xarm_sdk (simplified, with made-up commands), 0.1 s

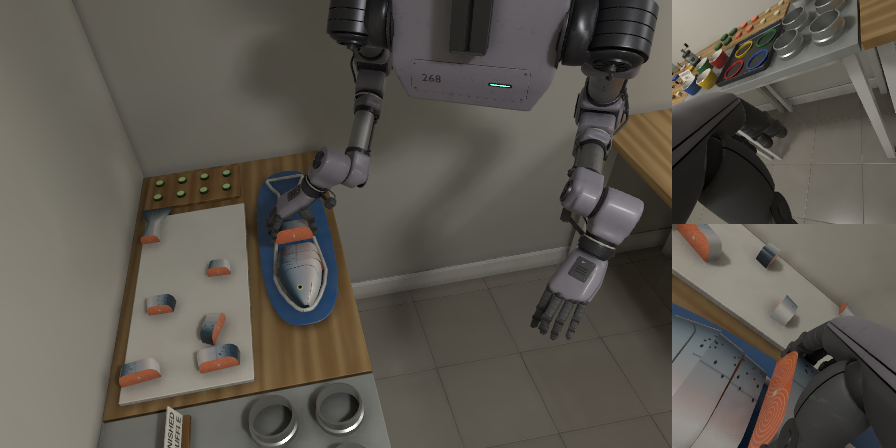R 111 -392 83, -2 -2 -100, 46 -89 1, 90, tips 15 0 125, 26 105 124, 5 103 126, -16 102 122, -39 97 106. L 219 235 149, 0 0 -100, -90 44 0, 96, tips 15 12 123, 26 -105 124, 5 -106 125, -16 -106 122, -40 -102 103. Base. Camera 972 129 1027, -66 -31 -68, -36 93 -8
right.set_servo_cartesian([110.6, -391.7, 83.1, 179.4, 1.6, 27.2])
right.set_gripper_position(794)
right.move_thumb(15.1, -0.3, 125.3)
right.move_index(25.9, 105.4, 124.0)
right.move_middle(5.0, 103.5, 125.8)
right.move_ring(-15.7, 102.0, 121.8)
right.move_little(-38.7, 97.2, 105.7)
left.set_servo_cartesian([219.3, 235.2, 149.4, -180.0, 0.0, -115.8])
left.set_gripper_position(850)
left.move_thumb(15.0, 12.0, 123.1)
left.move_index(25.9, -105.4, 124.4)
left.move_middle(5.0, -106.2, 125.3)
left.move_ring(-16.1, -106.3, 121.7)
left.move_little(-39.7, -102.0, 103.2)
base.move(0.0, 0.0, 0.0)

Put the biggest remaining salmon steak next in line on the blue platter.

right.set_servo_cartesian([111.1, -392.1, 52.8, 179.4, 1.5, 27.2])
right.set_gripper_position(666)
right.move_thumb(15.9, 13.6, 126.3)
right.move_index(25.9, 99.3, 126.0)
right.move_middle(4.0, 98.4, 126.8)
right.move_ring(-15.8, 101.9, 121.9)
right.move_little(-39.5, 98.4, 105.0)
left.set_servo_cartesian([219.5, 235.2, 149.3, -180.0, 0.0, -115.8])
base.move(0.0, 0.1, 0.0)
